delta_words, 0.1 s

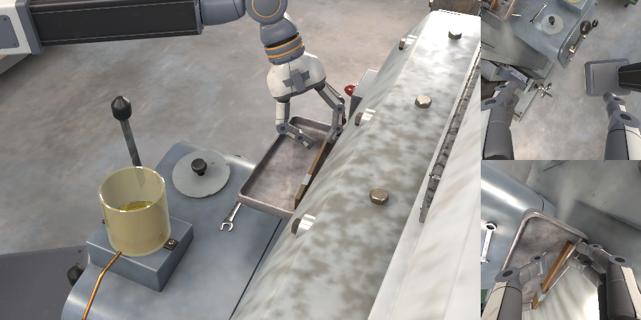R 124 640 780, 37 89 -27, 93 -33 17, 24, tips 0 -18 143, 12 31 147, -12 16 144. L -172 474 1072, 13 95 -28, -99 13 -4, 126, tips 0 75 145, 12 -74 147, -12 -74 147. Camera 1693, -1 66 75, 100 1 0

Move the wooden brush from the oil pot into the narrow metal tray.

R down 1 open 12t500489505i500500500m500502501 L right 0 tipaway 0
